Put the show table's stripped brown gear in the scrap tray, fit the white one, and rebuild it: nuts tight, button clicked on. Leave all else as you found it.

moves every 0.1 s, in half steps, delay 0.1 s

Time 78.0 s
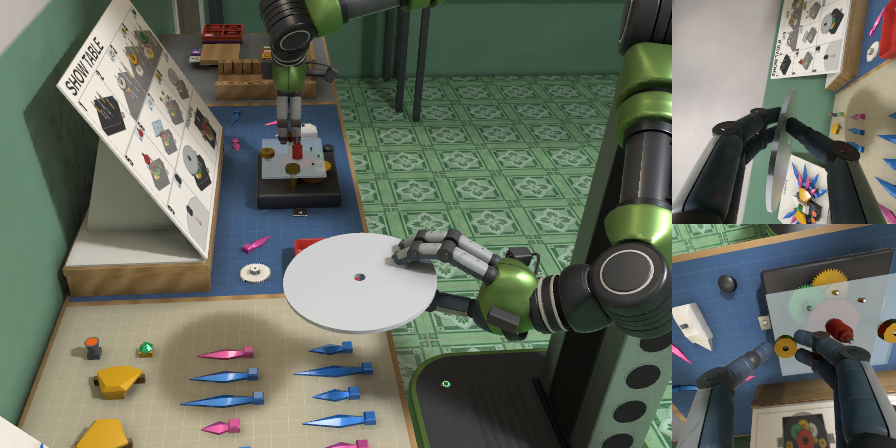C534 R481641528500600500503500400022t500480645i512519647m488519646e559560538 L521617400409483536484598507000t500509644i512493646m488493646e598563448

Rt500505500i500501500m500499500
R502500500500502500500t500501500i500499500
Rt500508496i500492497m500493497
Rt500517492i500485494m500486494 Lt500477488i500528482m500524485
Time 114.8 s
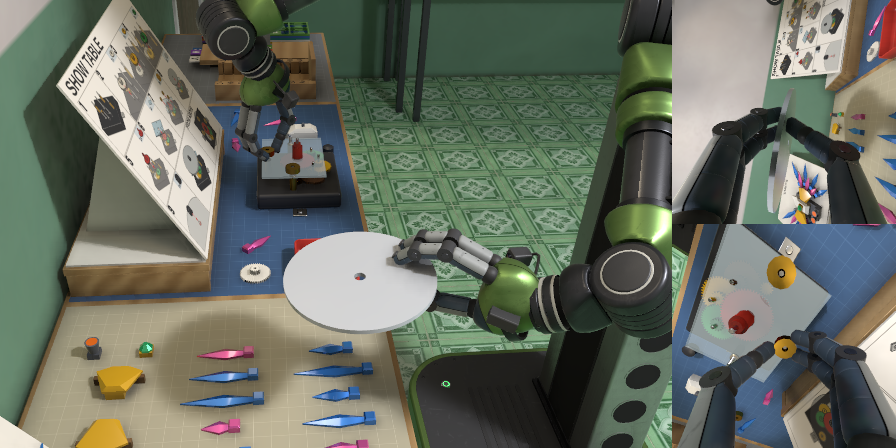C534 R472642512500600499434500425015t500482645i512516646m488514646e532546527 L521617400409483537484598507000t500509644i512493646m488494646e598563448

R500498500502372500500t500523489
R500498500502372502500
R500496500502380502500
R502496500502392502500
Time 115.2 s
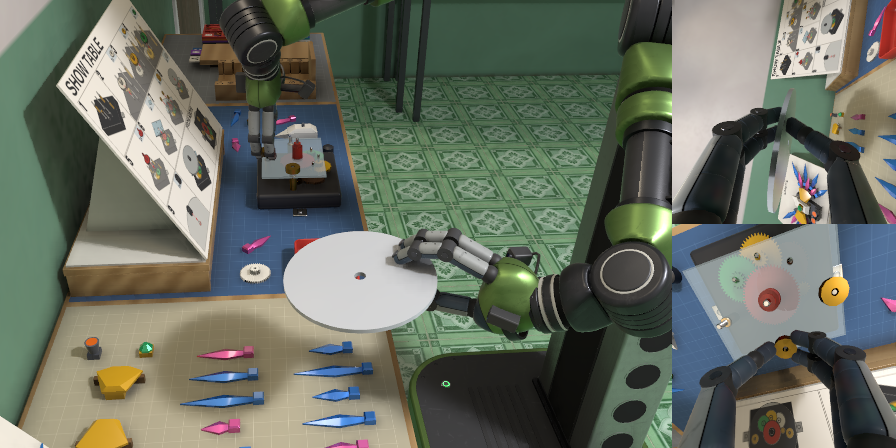C534 R472642512501600499499499400014t500483645i512515646m488514646e544553528 L521617400409483537484598507000t500509644i512493646m488494646e598563448

R502496500502412502500
R502496500502438502500
Rt500512496i500491497m500492497
R502494502500494502500t500499500i500499500m500499500
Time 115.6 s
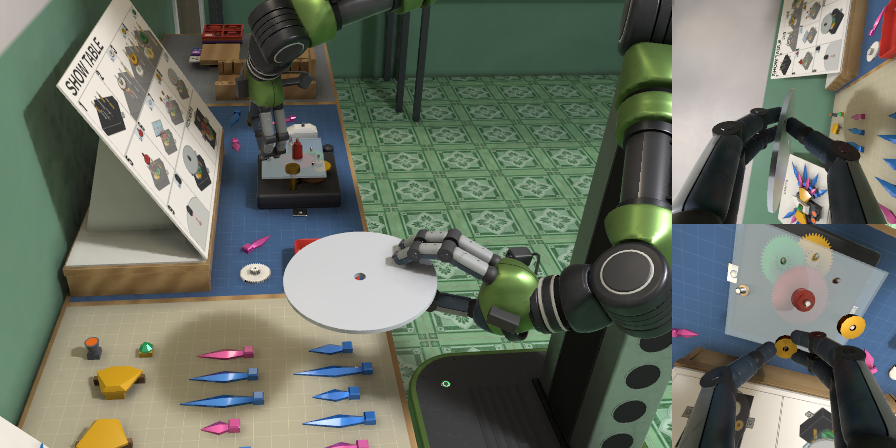C534 R471642512501600500550500414014t500484645i512515646m488514646e554558532 L521617400409483536484598507000t500509644i512493646m488494646e598563448

R503494503500522500500t500498500i500501500m500501500
R503492503500552500500t500498500i500502500m500502500
R503494503500580500500t500497499i500503499m500503499
R502498500500604500500i500503499
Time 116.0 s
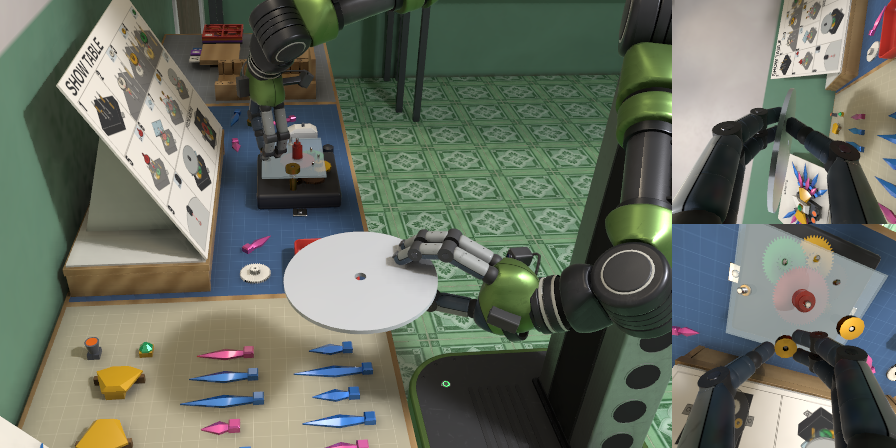C534 R472641512500600500544500410019t500481645i512518647m488517647e553558532 L522617400409483536484598507000t500509644i512493646m488494646e598563448

R502500500500612500500
R502500502500608500500m500501500
R503500503500588498500t500502501i500497501m500497501
R503500503500562498500
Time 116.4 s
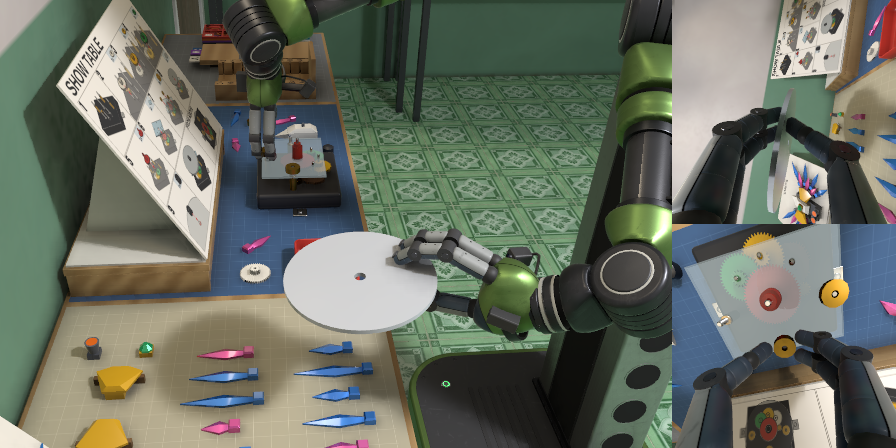C534 R472641512500600499486499401024t500479644i512520646m488519646e542552528 L521617400409483536484598507000t500509644i512493646m488494646e598563448

R504498501500536498500t500503501i500496500
Rt500504501i500495500m500495500
R502498502500506500500t500504500i500495500m500499500
Rt500501499i500499499m500498499
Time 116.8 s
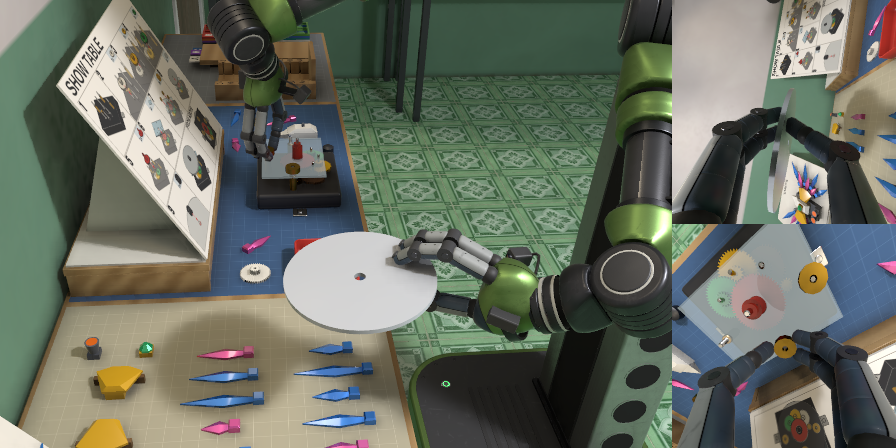C534 R472641512500600500459500409019t500481646i512517647m488517647e537549527 L521617400409483536484598507000t500509644i512493646m488494646e598563448

Rt500509496i500493497m500492497
Rt500517492i500487494m500485494
Rt500516493m500487495
Rt500515494
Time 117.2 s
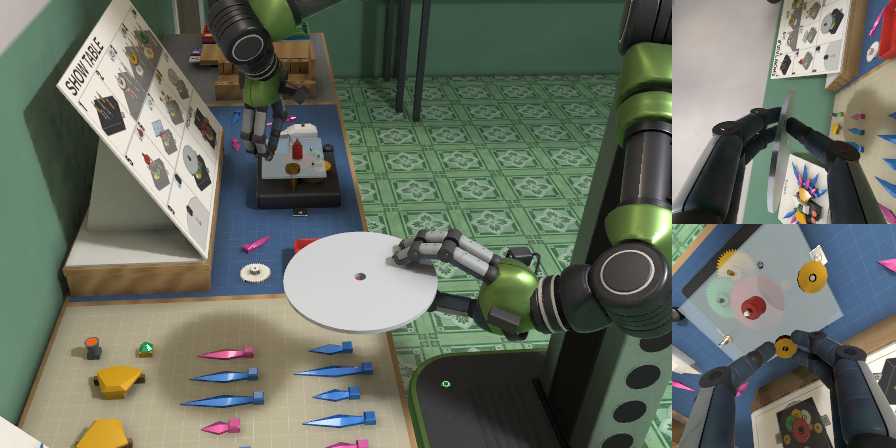C534 R472642512500600500458500409015t500483644i512516646m488515646e537549527 L521617400409483536484598507000t500509644i512493646m488494646e598563448

R504496501500496500500t500515494i500487495m500488495
R504496501500488500500m500487495
R502498500500472500500t500516494i500486495
R502498500500448500500t500517493m500486495
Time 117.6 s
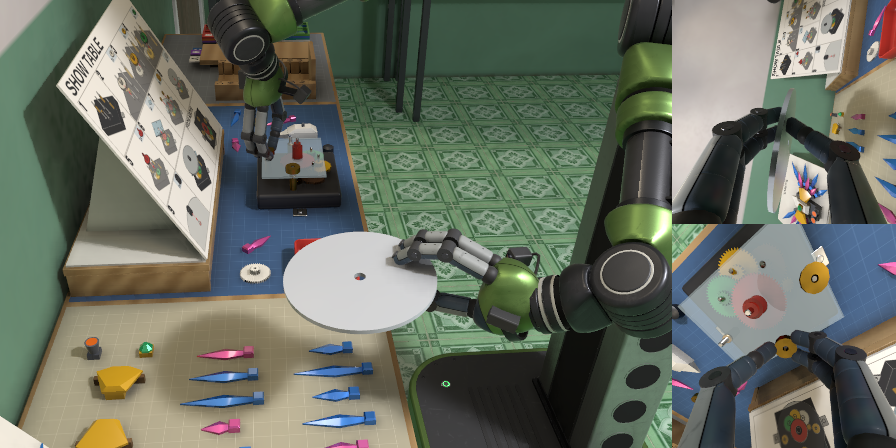C534 R472642512500600500462500408014t500483644i512516646m488515646e537549527 L521617400409483536484598507000t500509644i512493646m488494646e598563448

R502498500500424500500t500519491i500484493m500484493
R502498500500400502500i500483493
R502498500500386502500t500521491i500482493m500484493
R502498500500378500500
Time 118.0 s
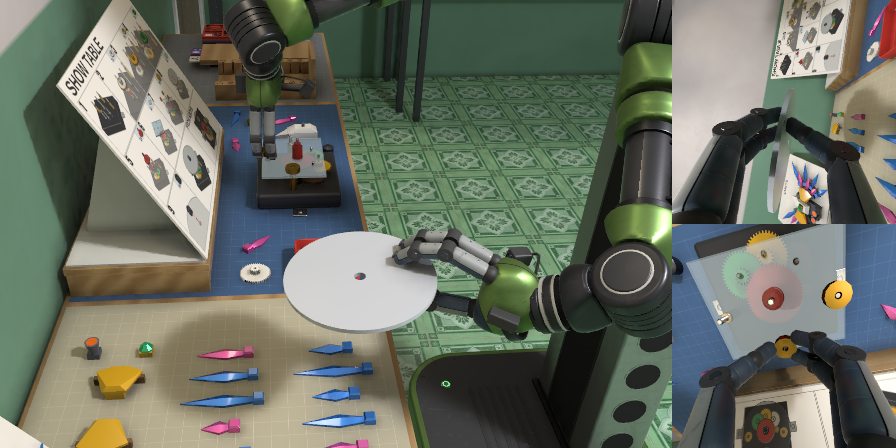C534 R471642512500600499505499400014t500484644i512515646m488514646e544553528 L521617400409483537484598507000t500509644i512493646m488494646e598563448

R502498500502376500500
R502498500502374502500
R502498500500380502500
R502496500500392502500
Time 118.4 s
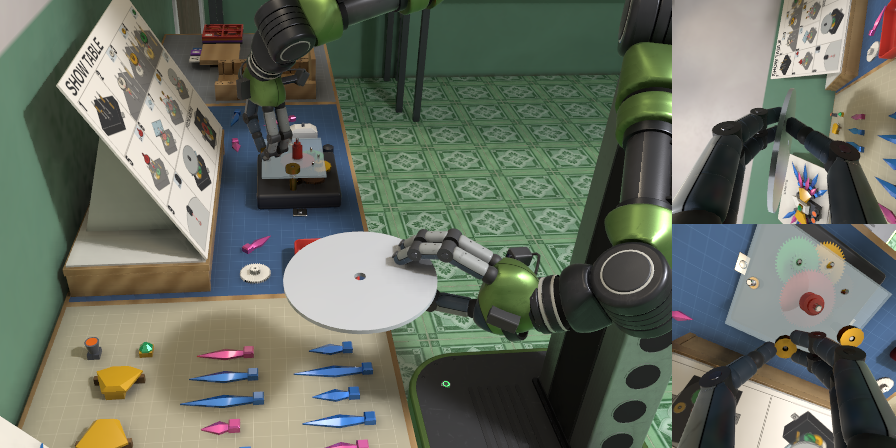C534 R471642512501600500569499428014t500484644i512515646m488514646e556559533 L521617400409483536484598507000t500509644i512493646m488494646e598563448

R502496502500416502500
R502496502499442504500
R502494502499464504500
R502492502500482502500
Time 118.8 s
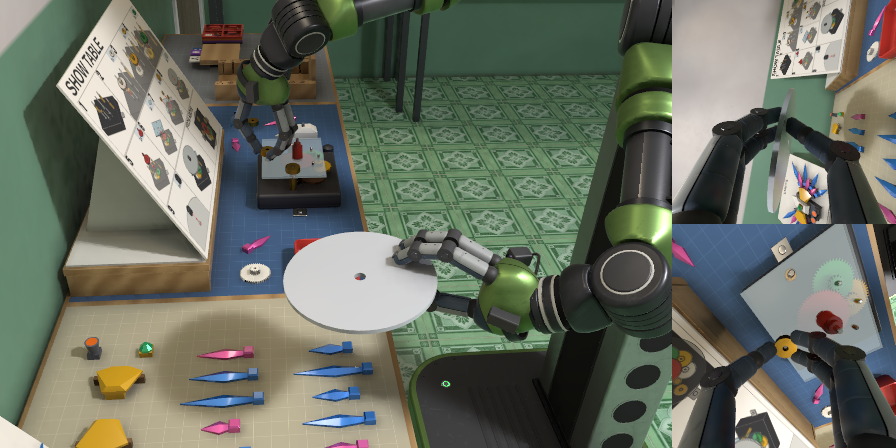C534 R471641512501600500594499466014t500484644i512515646m488514646e564561538 L521617400409483536484598507000t500509644i512493646m488494646e598563448

R502490502
hold
hold
hold
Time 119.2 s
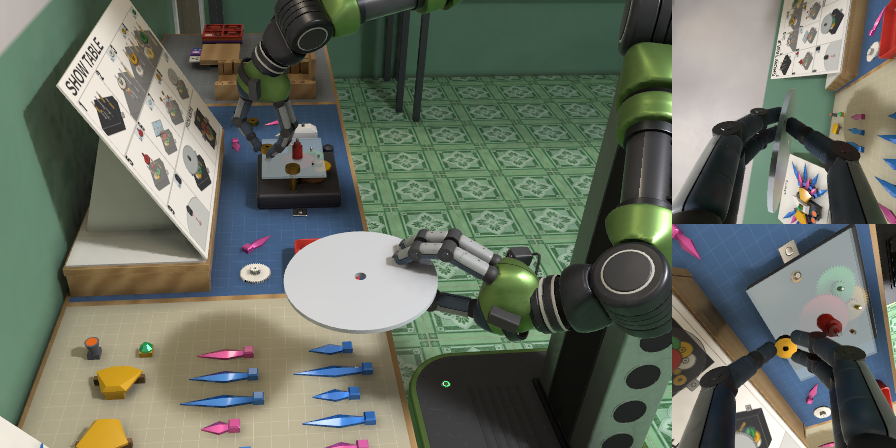C534 R471640512500600500596500471014t500484644i512515646m488514646e565562539 L522617400409483536484598507000t500509644i512493646m488494646e598563448

R502488502 Lt500475486m500523487
R502474502
R497456512
R492446525500502500500
R477454556
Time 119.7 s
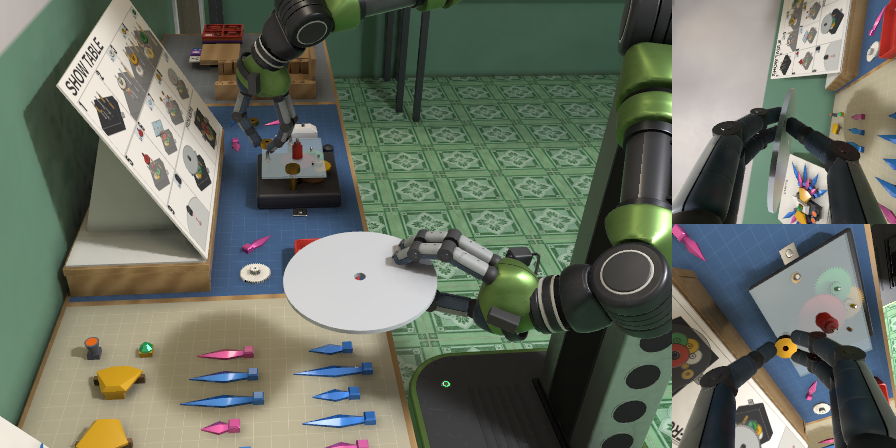C534 R471637513500600500596500471014t500484644i512516646m488514646e566562539 L521617400409483537484598507000t500509644i512493646m488494646e598563448

R463470588500502500500
R454486611500502500500
R450494620
R449500624500502500500
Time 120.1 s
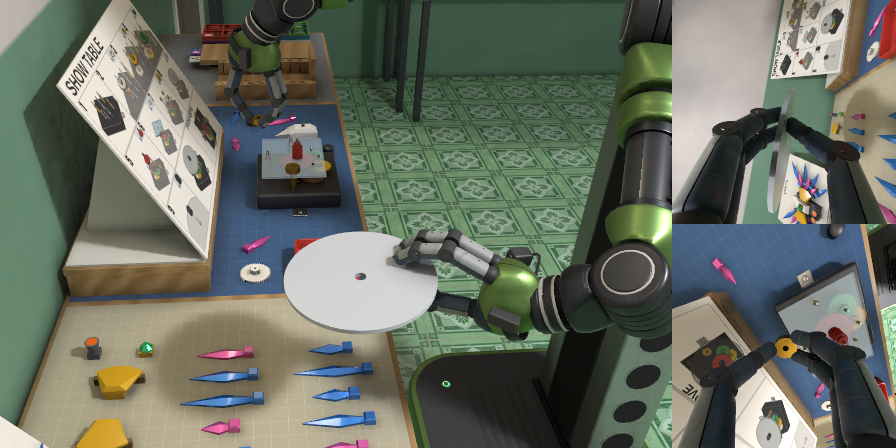C534 R466631524500600500595500470014t500484644i512516646m488514646e565562541 L522617400409483537484598507000t500509644i512493646m488494646e598563448

R447502623500504500500
R449510624
R450518620
R453536614502502502500
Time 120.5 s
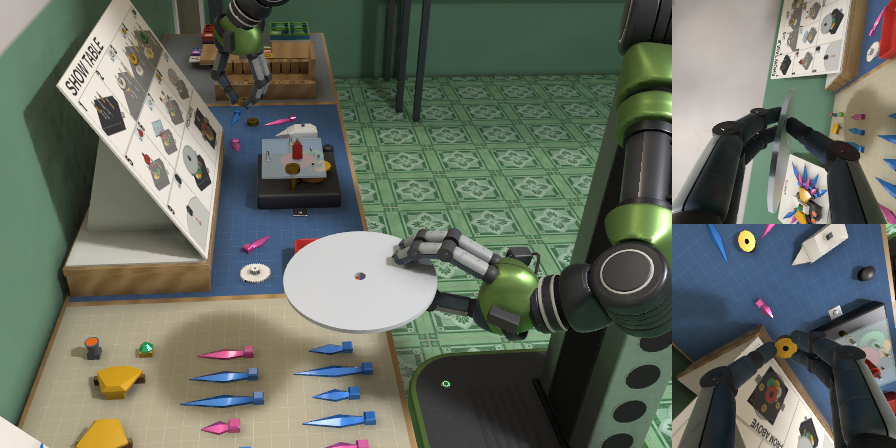C534 R457632545501600499595499468014t500484644i512516646m488514646e558560545 L521617400409483537484598507000t500509644i512493646m488494646e598563448

R457554607502502502500t500520491i500481492
R465576589502504500500
R475592566
R485588538
